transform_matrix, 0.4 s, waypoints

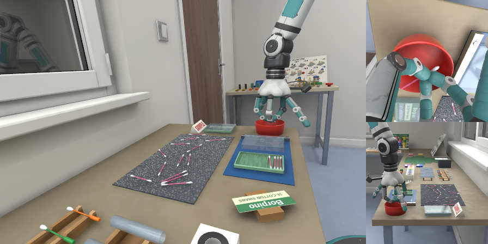R 429 -38 43, 6 8 -99, 59 80 10, 0, tips 0 -6 133, 110 -35 132, 6 6 134, -7 6 134, -109 -36 132. Base. Camera 300 669 246, 57 -78 -25, -82 -57 -11
matrix: -0.807 0.587 0.062 0.429 0.590 0.803 0.082 -0.038 -0.002 0.103 -0.995 0.043; gripper: 0.000; thumb: 0.000 -0.006 0.133; index: 0.110 -0.035 0.132; middle: 0.006 0.006 0.134; ring: -0.007 0.006 0.134; little: -0.109 -0.036 0.132
base: 0.000 0.000 0.000

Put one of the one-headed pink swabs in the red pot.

matrix: -0.808 0.586 0.063 0.428 0.590 0.803 0.082 -0.037 -0.002 0.103 -0.995 0.038; thumb: 0.000 -0.005 0.132; index: 0.110 -0.035 0.131; middle: 0.003 0.005 0.132; ring: -0.004 0.006 0.132
